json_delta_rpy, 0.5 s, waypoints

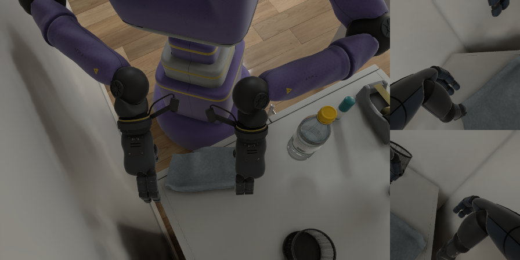R 621 126 915, 24 8 -97, 90 35 25, 79, tips 17 -7 105, 26 88 107, 7 88 107. L 548 303 866, 7 2 -100, -93 -36 -7, 31, tips 17 -16 105, 26 -64 106, 7 -64 106. Camera 711 299 1516, -34 -19 -92, -32 94 -8

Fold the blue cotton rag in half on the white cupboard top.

{"right": {"position": {"x": 0.7, "y": -14.1, "z": 25.1}, "rotation": {"roll": -0.1, "pitch": 0.1, "yaw": 0.0}, "grip": 0.96, "thumb": {"thumb_x": 0.0, "thumb_y": -0.5, "thumb_z": -0.3}, "index": {"index_x": 0.0, "index_y": 0.0, "index_z": -0.1}, "middle": {"middle_x": 0.0, "middle_y": 0.5, "middle_z": -0.1}}, "left": {"position": {"x": -0.9, "y": -7.7, "z": 3.3}, "rotation": {"roll": -1.8, "pitch": 4.1, "yaw": 0.0}, "thumb": {"thumb_x": 0.2, "thumb_y": 0.3, "thumb_z": 0.0}, "index": {"index_x": 0.0, "index_y": 0.5, "index_z": -0.1}, "middle": {"middle_x": 0.0, "middle_y": 0.5, "middle_z": -0.1}}}
